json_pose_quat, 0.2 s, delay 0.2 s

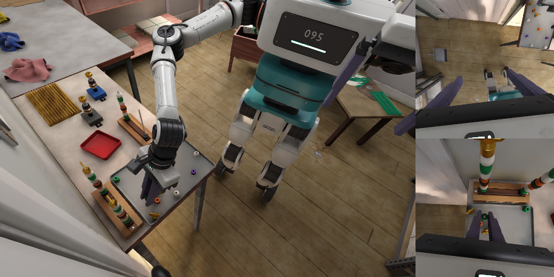R 664 -224 53, 36 -13 -93, -34 -94 0, 18. L 380 159 393, 0 0 -100, 0 -100 0, 128. Base. Camera 802 9 667, -56 -25 -79, -49 87 8
{"right": {"position": [0.664, -0.224, 0.053], "rotation": [0.033, 0.967, -0.167, 0.190], "gripper": 0.018}, "left": {"position": [0.380, 0.159, 0.393], "rotation": [0.000, 1.000, 0.000, 0.000], "gripper": 0.128}, "base": [0.000, 0.000, 0.000]}

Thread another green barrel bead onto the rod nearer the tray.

{"right": {"position": [0.600, -0.268, 0.113], "rotation": [0.031, 0.969, -0.160, 0.187], "gripper": 0.015}}
